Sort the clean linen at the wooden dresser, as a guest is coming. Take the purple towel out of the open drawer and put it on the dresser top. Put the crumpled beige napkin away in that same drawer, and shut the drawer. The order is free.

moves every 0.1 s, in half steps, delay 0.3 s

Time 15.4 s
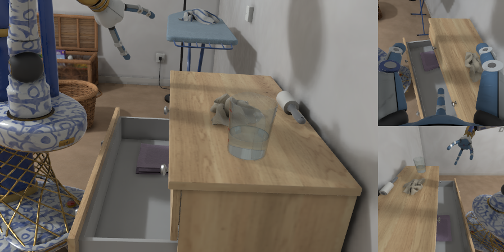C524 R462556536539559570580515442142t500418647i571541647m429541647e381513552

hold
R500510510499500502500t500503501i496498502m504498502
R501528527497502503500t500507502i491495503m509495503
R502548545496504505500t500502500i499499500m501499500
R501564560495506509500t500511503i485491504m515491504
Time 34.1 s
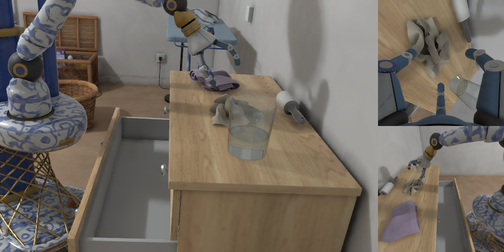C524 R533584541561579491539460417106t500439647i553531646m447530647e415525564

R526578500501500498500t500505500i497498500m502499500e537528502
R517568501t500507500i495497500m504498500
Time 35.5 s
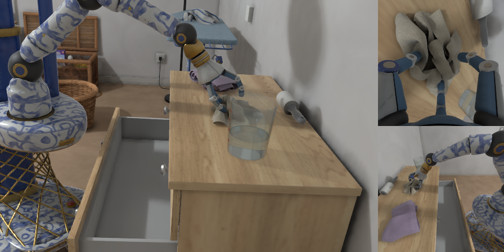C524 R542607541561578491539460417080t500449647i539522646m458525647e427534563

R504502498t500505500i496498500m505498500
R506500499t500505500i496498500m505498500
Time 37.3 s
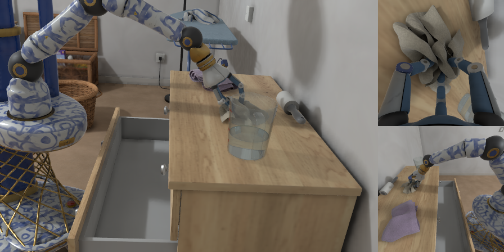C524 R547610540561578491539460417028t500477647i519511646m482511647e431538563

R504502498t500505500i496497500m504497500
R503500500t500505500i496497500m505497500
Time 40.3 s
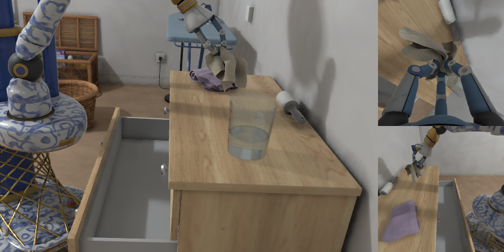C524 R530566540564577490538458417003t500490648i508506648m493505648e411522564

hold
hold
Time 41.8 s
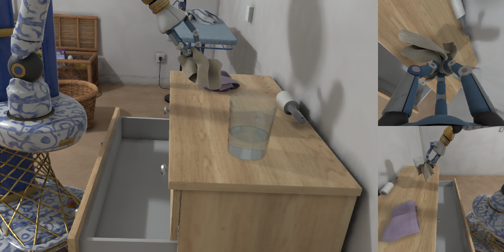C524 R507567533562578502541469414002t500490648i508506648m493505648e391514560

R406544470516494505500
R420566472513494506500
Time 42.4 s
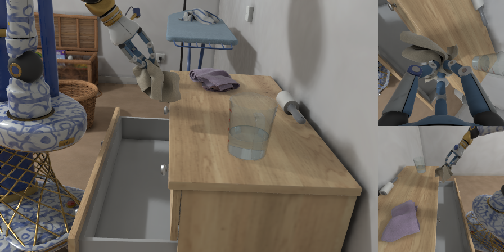C524 R475577524559579519547485413002t500490648i508506648m493505648e375512560

R498610490
R499612492497502503500
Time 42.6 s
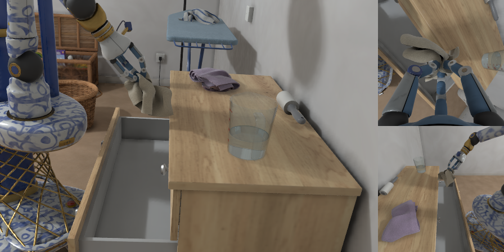C524 R470588522557579521548488413002t500490648i508506648m493505648e376512559

R499610494e569518476
R499610494497502503500
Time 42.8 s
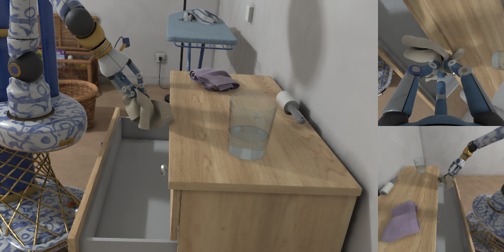C524 R469600521556580522549489414002t500490648i508506648m493505648e381512557

R501610493496500502500
R501610493
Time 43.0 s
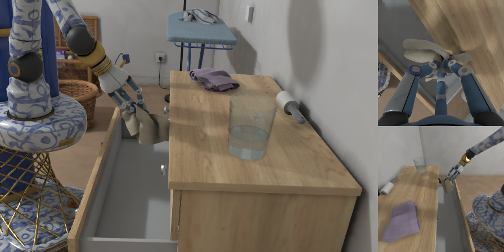C524 R469612520556580521549489414002t500490648i508506648m493505648e388514554

R501608493497500500500
R501610493497502503500
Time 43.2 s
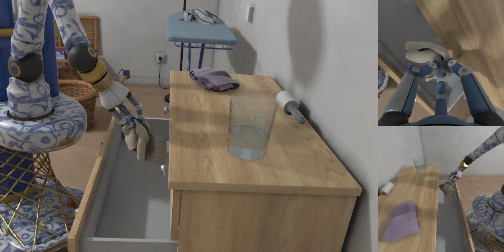C524 R469624519555581520549489413002t500490648i508506648m493505648e396517551

R501608493
R507604495
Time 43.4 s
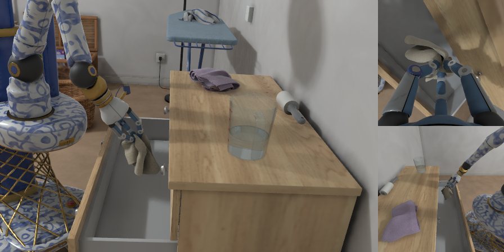C524 R469636519554582520549488414002t500490648i508506648m493505648e404521546

R514598496497500500500e566570466
R523590498499500502500e563570476
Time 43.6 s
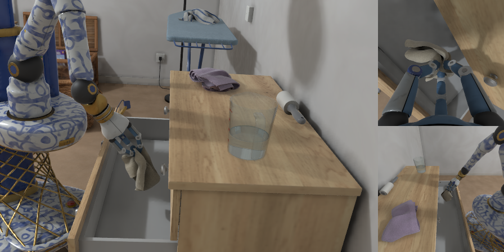C524 R469648518554582519549488414002t500490648i508506648m493505648e412527541

R530580501500500503500t500535474i461476459m540477458
R527566501t500522484i473483474m528483473
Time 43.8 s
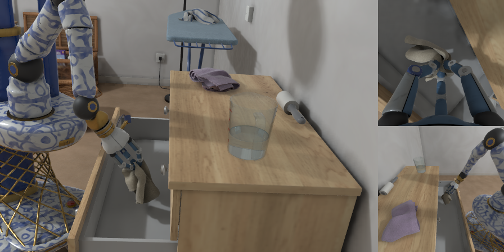C524 R469660517553583519549489413002t500490648i508506648m493505648e419534535

R522550502499500502500t500494496i501499493m498500493
R513524500t500473499i523512498m476513498
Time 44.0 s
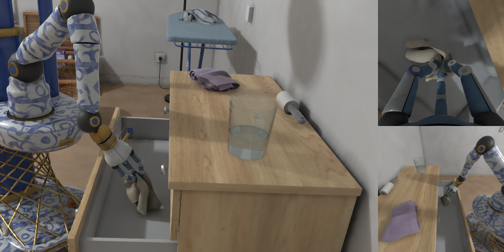C524 R471670517552583519549489414002t500490648i508506648m493505648e426542532

R506502499t500470500i527515500m471517500
R500490500t500475501i525515502m474516502
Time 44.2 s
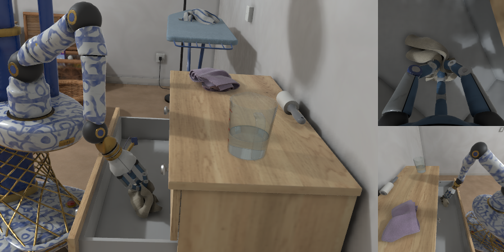C524 R474678517551584519549490414003t500490647i508506648m493505648e431549530

R500490500t500491500i511507501m488507501
R500492500t500499500i503502500m497502500
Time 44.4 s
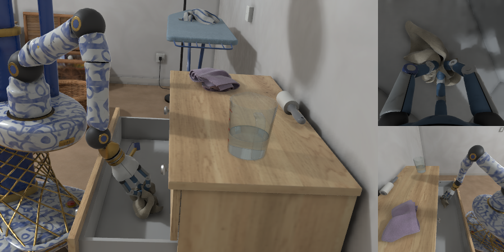C524 R476682517551584519549490414012t500482645i512506644m489506644e433552530

R500492500t500501500i498499500m502499500
R500492500t500508499i489494498m511493498
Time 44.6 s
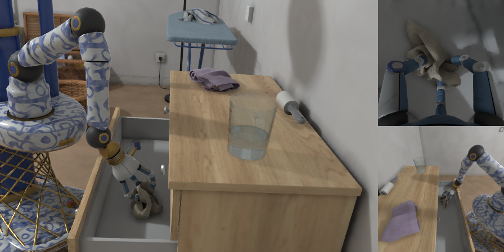C524 R476681517551584519549489414057t500461646i531518646m469518646e433551530

R497490500t500514496i481489494m519489494
R492476501t500514496i482490494m518490494
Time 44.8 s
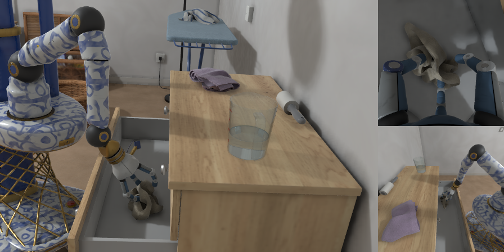C524 R476680517551584519549489414064t500459646i534520646m465520646e432550530

R484458500t500494501i509505502m491505502
R477440500
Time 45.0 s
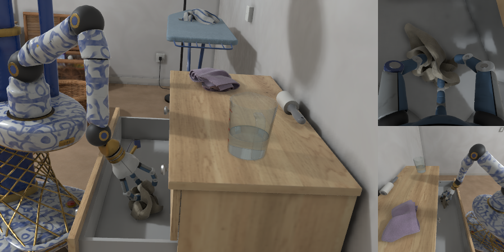C524 R476679517551584519549489414058t500462646i532518646m468518646e432550531

R473428499498500499500t500489503
R470422499
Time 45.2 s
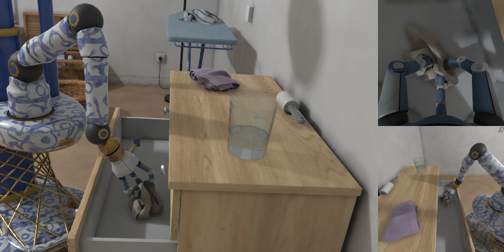C524 R475677517551584519549489414031t500472643i519511642m481511642e431548531

R472424500t500499501
R476434501499500502500
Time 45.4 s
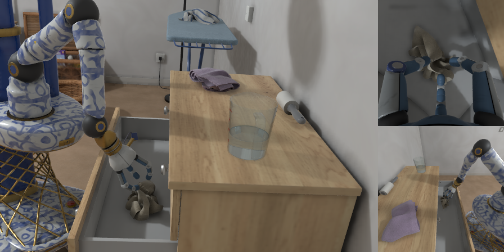C524 R473671517551584518549489414050t500465645i528516645m472516645e427542533

R482450501
R490472500
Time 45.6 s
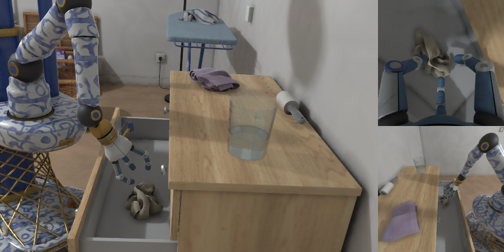C524 R470662517552584517549488414061t500461646i533519646m467519646e421535535

hold
R500500500
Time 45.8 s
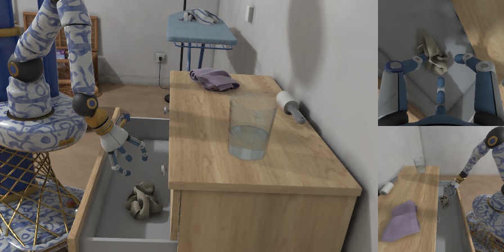C524 R467655517552584517549487414062t500461647i534520646m466519646e415529539

hold
R498498499498498499500t500501500
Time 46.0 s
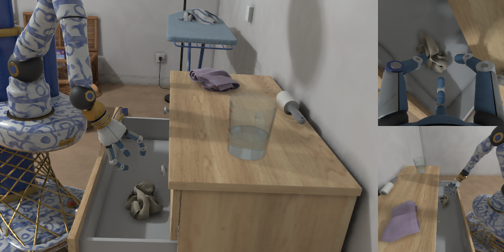C524 R466651517552584517549487414062t500461647i534520646m466519646e412527540

R485496493495490496500i499499500m501500500
R469490488491482495500t500502500i498499500m502499500
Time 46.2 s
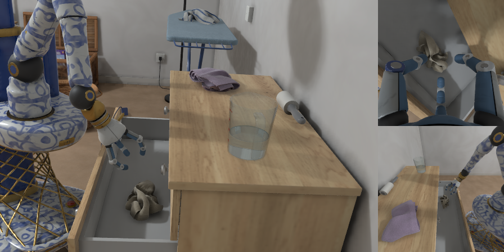C524 R466651517552584517549487414062t500461647i534520646m466519646e412527540

R455486479487474494500t500505499i495497499m505497499
R448484476483470492500t500502500i499499500m501499500
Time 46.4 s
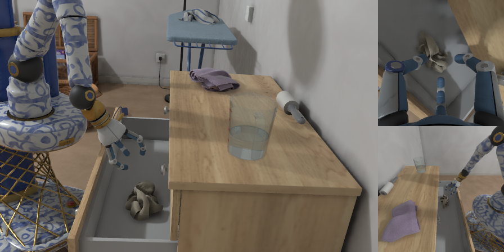C524 R465651517552584517549487414062t500461647i534520646m466519646e412527540

R443484475483468492500t500504499i496497499m505497499
R445484476482468493500t500509498i490494498m510494498
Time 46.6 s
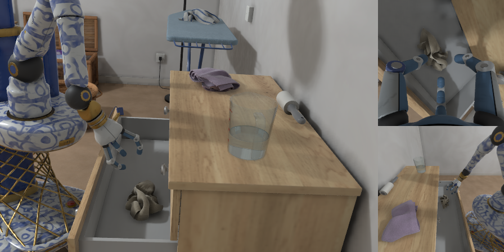C524 R462650516552583518554483418060t500462647i533519646m467519646e411526539

R446486477482468493500t500501500i499500500m501500500
R445490476481468492500t500505499i495497499m505497499
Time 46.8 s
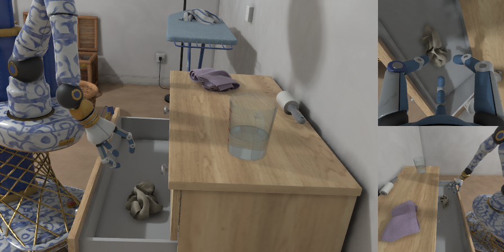C524 R457648513553583518563477426055t500465646i531518646m469518646e408525538

R444494478481468492500t500497502i503502502m496502502
R444498480481468492500t500498501m498501501
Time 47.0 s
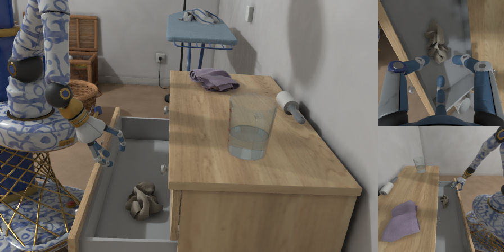C524 R451647510553583520570470436048t500468646i528516645m472516645e404524537

R445502482481468492500t500498501i502501501e488504483
R444504483481470492500t500501500i499500500m501500500e489504481
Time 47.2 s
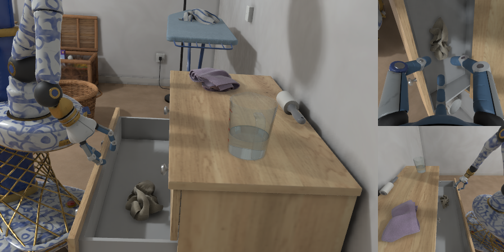C524 R445645508553582520577463447045t500469646i526515645m474515645e402523535

R443504482479470491500t500505499i495497499m505497499e486504479
R444508483479470491500t500502500i499499500m501499500e486508473
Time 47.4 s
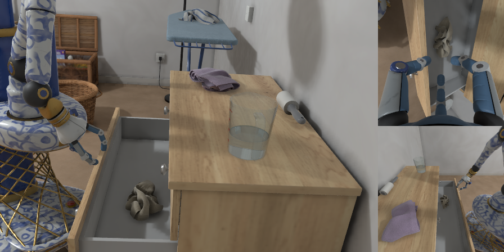C524 R438645506553582521581457460047t500468647i527516646m473516646e399523533

R457536486483474492500t500504499i495497499m505497499e501526454
R472566490488480496500t500499501i501501501m499501501
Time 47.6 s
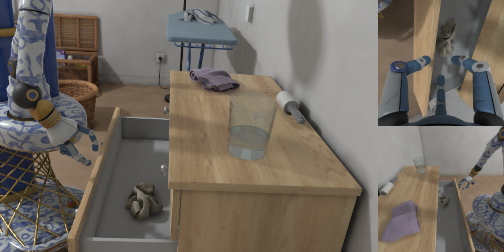C524 R433645504554582521583452472048t500468647i528516646m472516646e398524531

R489588494494490498500
R504590498
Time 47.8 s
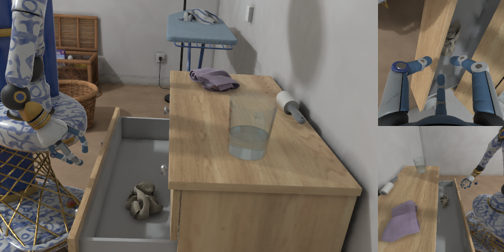C524 R426646502555581521584447486042t500471646i525514646m475514646e396524529

R518572499t500499500
R528548500
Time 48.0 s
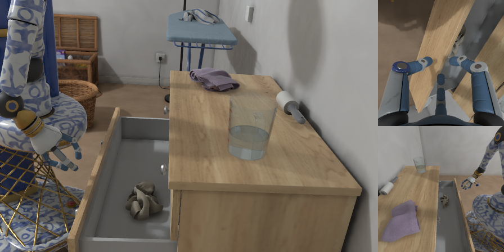C524 R423653501555581522583445495039t500472646i524514646m476514646e398529522

R536522500
R544506502
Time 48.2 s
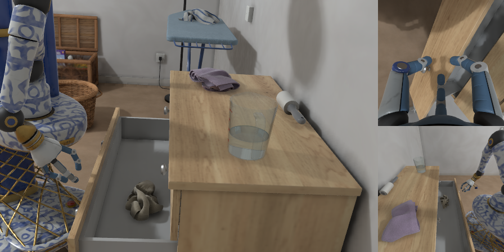C524 R423663501555580523583444496043t500470647i526515647m474515647e401536514

R557500502497500497500
R576500502498500493500
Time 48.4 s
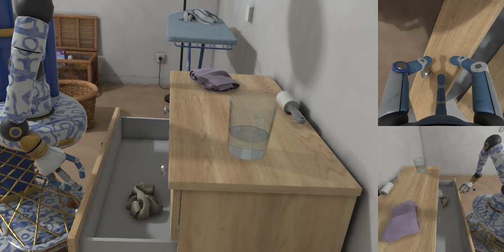C524 R426669501555581522583444496044t500470647i526515647m474515647e404541510

R597502504499500492500i501505501m497510502
R606504506498500493500i500510502m496513503
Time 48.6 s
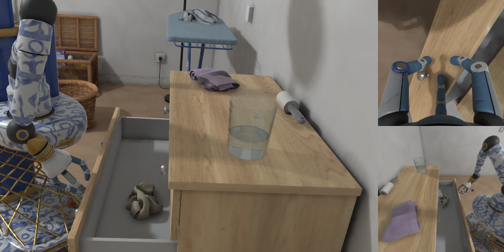C524 R431670501555581522583445496042t500470647i526515647m475512646e406541511

R605504507496502492500i500511502m495515503
R601502505498502490500i500512502m495516504
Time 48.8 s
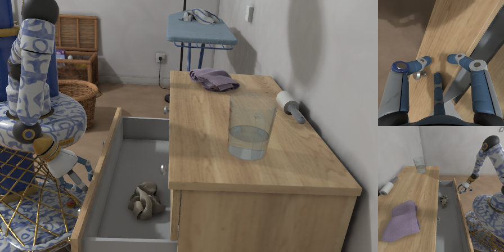C524 R436669501556580521582443496038t500470647i527507645m476504644e407542512

R601502505498502490500i501512502m494517504
R600500504498502490500i502511502m494518504e539518516
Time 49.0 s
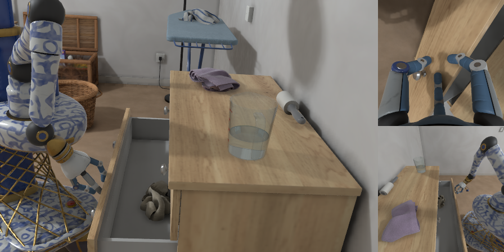C524 R447670501558579520581441496039t500470647i527508645m476505644e410543513

R603498503498502490500i501511502m492516504
R600498504498500490500i501512502m492517504
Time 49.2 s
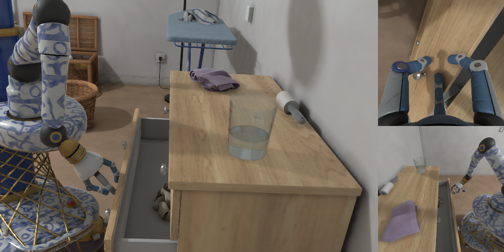C524 R457670502561577519579439496039t500470647i526509646m476507644e414544514

R587498504498500490500i501513502m491519503
R571496501i501513502m491519503
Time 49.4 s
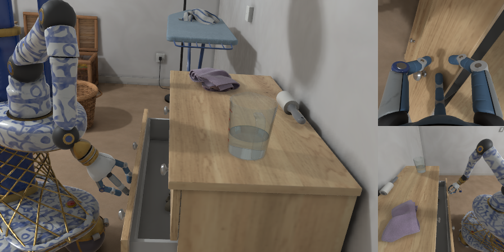C524 R466670502563575518577436496040t500470647i526511646m476508645e418546516

R557494500i501512502m491520503
R547494502m491519502
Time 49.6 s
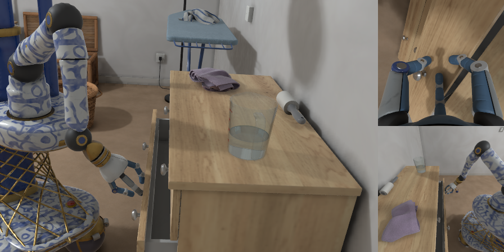C524 R476671502565574518575434496040t500470647i526512646m476509645e421548517

R543496501i501511501
R543496501m492518502
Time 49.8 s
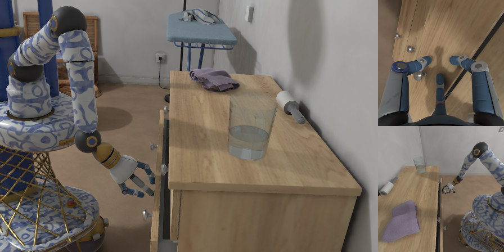C524 R483671503566573517574433497042t500470647i526514647m475512646e423550518

R543496501500500497500
R538494500
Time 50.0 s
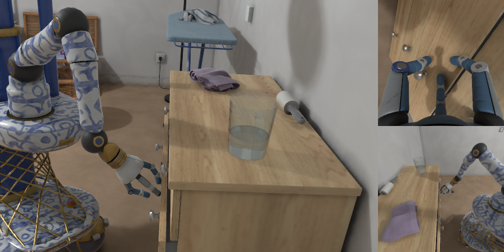C524 R487671503566573517574433497044t500470647i526516647m474514646e425551519

R527494501
Ri501508501
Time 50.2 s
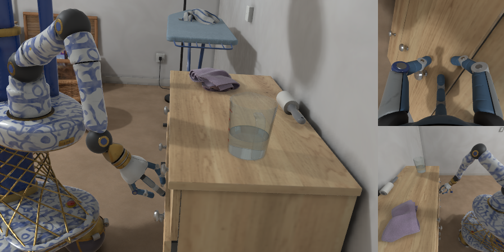C524 R490671503567573517574433497044t500470647i526516647m474515646e426552519

R517496501
Rm491519503
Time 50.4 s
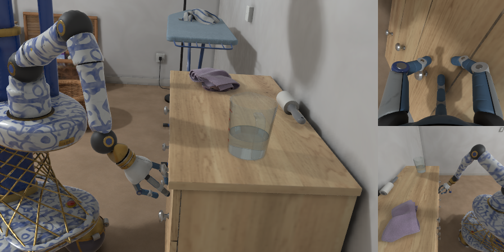C524 R493671503567573517574433496044t500470647i526516647m474515646e427552520

R513494500t500497500i503511501m489521503
R490480500500500500500t500492500i509515501m482525502
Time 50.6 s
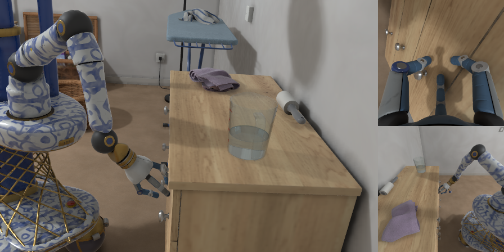C524 R493671503567573517574433496044t500470647i527515646m474514646e427552520

R460464499497500503500t500498500i505512501m486523502
R429452499498498506500t500495500i509510500m484522500
R407448497498498509500i503497500m493506499
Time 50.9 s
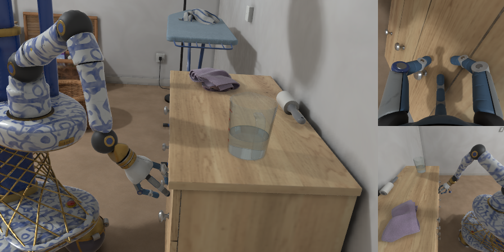C524 R493671503567573517574433496044t500469647i527515646m474514646e427552520

R400444496498500509500t500491500i506496499m499492499
R404446497498500509500t500491500i505496499m502488499
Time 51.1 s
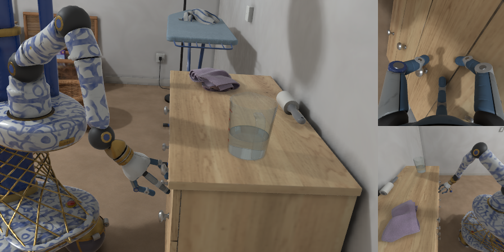C524 R489667503566573516574433497066t500464647i532526647m464529648e424548521

R422456498499498507500t500488499i509501499m497492499
R444470499501498506500t500486500i512505500m492500500
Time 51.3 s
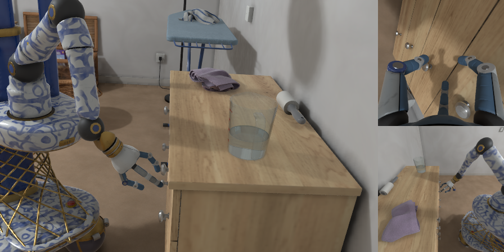C524 R479661503564575516576436498076t500463647i535528647m458537648e419541523

R468484498t500483500i515508500m487505500
Rt500482500i516509500m485508500
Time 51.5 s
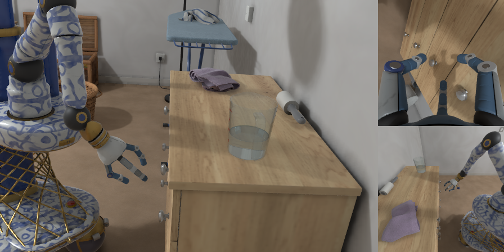C524 R469656502562577514578438498075t500457647i537524647m459529647e412534525

R499500502t500482500i516509500m484509500
Rt500482500i516509500m484509500
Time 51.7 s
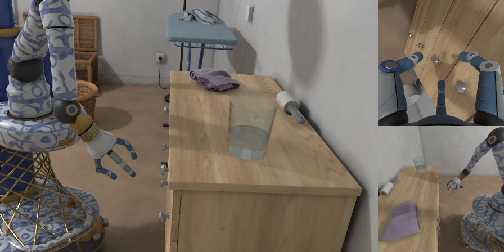C524 R463652502560578515579439498086t500449647i543525647m456526647e409531527

Rt500489500i513507499m487507499
Rt500492499
